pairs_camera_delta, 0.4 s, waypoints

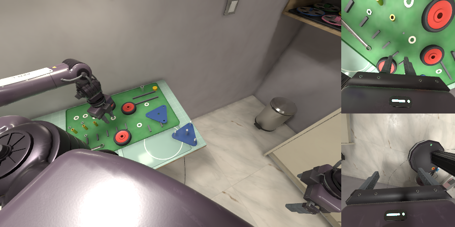R 408 251 434, 0 59 81, -70 58 -42, 110. L -314 24 691, 1 59 81, 34 -76 55, 32. Base. Head 30 54. Camera 1471, 0 -59 -81

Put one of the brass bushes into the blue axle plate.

R: position x=+0 y=+0 z=+0 rotation rx=+0.0 ry=-0.1 rz=+0.1 | L: position x=-100 y=+1 z=+21 rotation rx=+0.1 ry=-0.3 rz=+0.2 | head pan=-0.1 tilt=-0.1
